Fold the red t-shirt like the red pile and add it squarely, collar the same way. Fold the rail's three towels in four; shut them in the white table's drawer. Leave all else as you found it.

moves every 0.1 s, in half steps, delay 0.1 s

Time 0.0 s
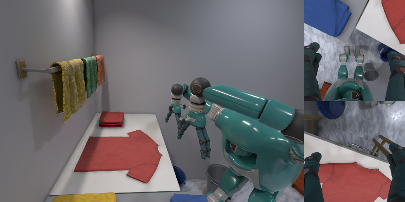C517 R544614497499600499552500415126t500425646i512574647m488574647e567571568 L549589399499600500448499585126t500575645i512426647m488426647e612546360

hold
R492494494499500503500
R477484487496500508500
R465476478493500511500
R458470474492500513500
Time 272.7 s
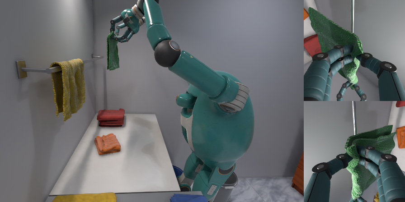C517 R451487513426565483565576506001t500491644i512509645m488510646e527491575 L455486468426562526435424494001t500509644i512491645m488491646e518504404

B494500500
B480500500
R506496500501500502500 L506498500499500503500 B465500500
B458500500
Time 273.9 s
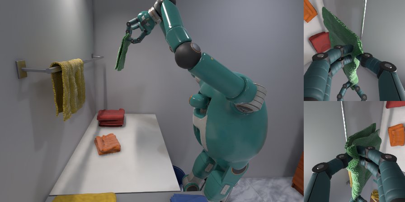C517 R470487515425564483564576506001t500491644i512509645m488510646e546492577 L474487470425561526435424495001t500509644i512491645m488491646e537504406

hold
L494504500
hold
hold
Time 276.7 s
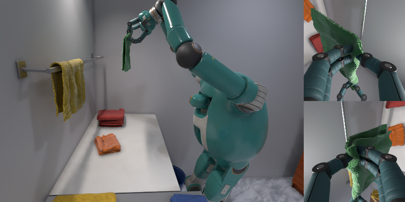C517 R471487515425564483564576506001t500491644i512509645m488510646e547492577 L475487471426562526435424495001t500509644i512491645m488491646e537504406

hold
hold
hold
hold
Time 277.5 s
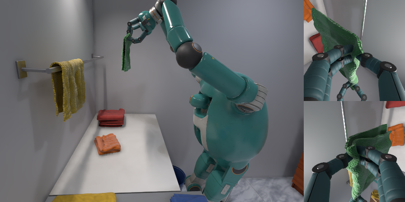C517 R471487515425564483564576506001t500491644i512509645m488510646e547492577 L475487471426562526435424495001t500509644i512491645m488491646e537504406

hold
R508514510499506498500 L499514511497504499500
R517530520499510496500 L501530521497508499500
R521538525499512496500 L498538526497508499500
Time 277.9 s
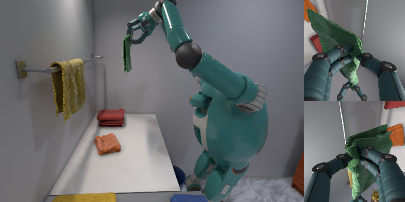C517 R472489517426565485565576504001t500491644i512509645m488510646e547492578 L475489472427562527435424497001t500509644i512491645m488491646e537504407

R521536527499512496500 L498536526495510497500
R521538527498514494500 L498538526495510497500
R523542524498516494500 L496542527495510497500
R525546523500516494500 L494548527495512497500
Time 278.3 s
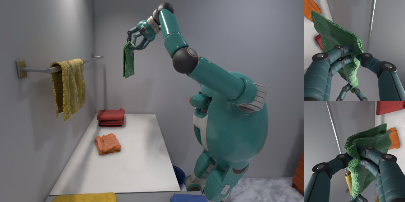C517 R477498523427567491568573496001t500491644i512509645m488510646e550495584 L474497478429564530434425504001t500509644i512491645m488491646e535509407

R523548526500518494500 L496548531495514497500
R524552528497520492500 L494552532493516498500
R527556525496522493500 L490556533493516498500
R527560523496524493500e511508513 L486562534492516496500
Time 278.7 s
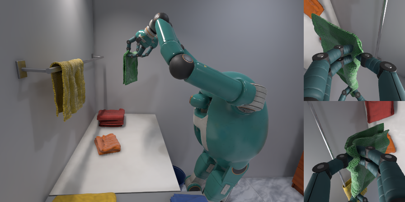C517 R482509529429571501570570485001t500492644i512509645m488510646e552498589 L473509485434567534433427514001t500509644i512491645m488491646e532515409

R524564522497524491500e510506511 L484562535491518497500
R525564519496526489500m500483492 L482566535489522497500
R527568518494530489500 L481570538488522496500
R525570517492532490500 L481568538488524496500
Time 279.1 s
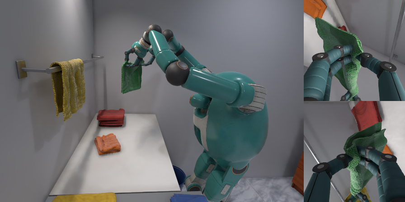C517 R488523533435575512570565469000t500492644i512509645m488510646e554500592 L469524493441571538435430530001t500509644i512491645m488491646e530522413

R523572513492532488500 L482572540488524496500
R523574511492532488500 L482576540488524496500
R521574508492532490500 L482574540487526498500
R521574506493532492500i500486494e485506494 L483572537487526498500t500481490
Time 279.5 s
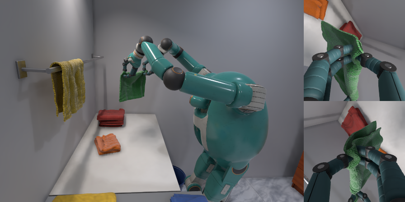C517 R493540536446581522564557449000t500492643i512509645m488509646e553503592 L465540501451577541439436548001t500508644i512491645m488491646e528528419

R520574502493530492500 L487574536487524498500
R518570498494528494500 L490572533489522499500
R516572499494526494500 L491572530489520499500
R513568500494524496500 L490568527489520499500
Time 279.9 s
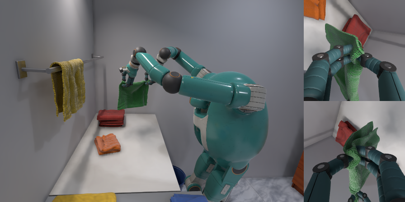C517 R497556537456585529554550432000t500492643i512509645m488509646e549505591 L463556509460582542449442564000t500508644i512491645m488491646e528534428

R512566498494522496500 L492564526491518499500
R511562496494520496500 L495562523491516499500
R509558497495518497500e482512489 L497560522492516501500
R509554497497516497500 L496554520494516500500
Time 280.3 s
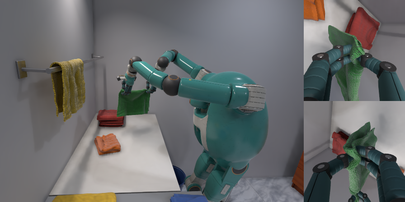C517 R500570537464588532543546422000t500492643i512509645m488509646e544509589 L461571515466585540458448574000t500508644i512491645m488491646e529538436

R509552495497516497500 L497552518494514500500
R507548496495514497500 L497546516494512500500
R505546496496514499500 L498546513494512500500
R505546496497512499500 L499544515494512502500
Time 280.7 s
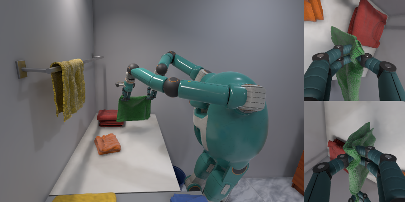C517 R502582536470589533535543417000t500493643i512509645m488509646e540512587 L460582518471587540466452581000t500508644i512491645m488491646e531542444

R504542494497510499500 L500540513494510502500
R503524497 L500524506
R502506499500502500500
hold
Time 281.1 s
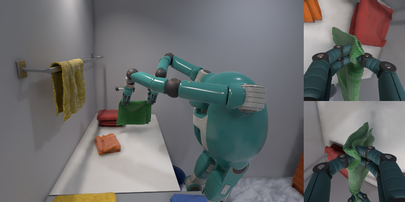C517 R503589535472590534530542414000t500493643i512509645m488509646e536516585 L460589521473588538471454584000t500508644i512491645m488491646e533544450

hold
hold
hold
hold
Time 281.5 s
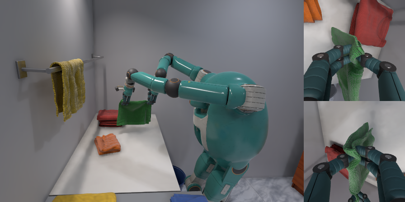C517 R503589535472590534530542414000t500493643i512509645m488509646e536516585 L460589521472588538471454584000t500508644i512491645m488491646e533544450

hold
hold
hold
hold
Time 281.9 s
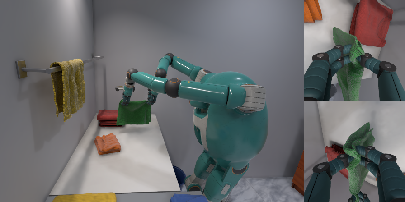C517 R503589535472590534530542414000t500493643i512509645m488509646e536516585 L460589520472588538471454584000t500508644i512491645m488491646e533544450

hold
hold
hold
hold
